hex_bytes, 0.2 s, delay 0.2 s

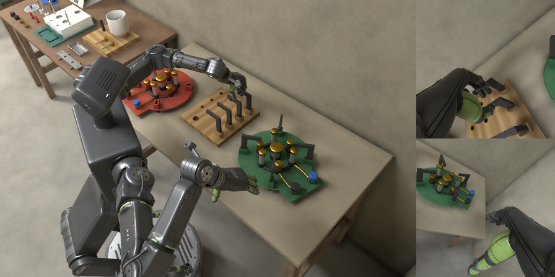R 20 928 584, 0 100 1, 92 -1 40, 96, tips 15 -12 123, 21 106 124, 4 106 125, -13 107 122, -28 104 102. L 66 1087 1177, 1 100 0, -73 1 -68, 20, tips 15 -29 124, 24 -64 125, 6 -65 125, -10 -40 66, -22 -39 59. Base. Camera 2082, -4 76 65, 100 6 0

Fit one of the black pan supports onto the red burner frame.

8008008008008008000008008008008008008008008008008008008008008008007FD7F982E80080080EC95800800800800800800800800800800800800800800800800800800
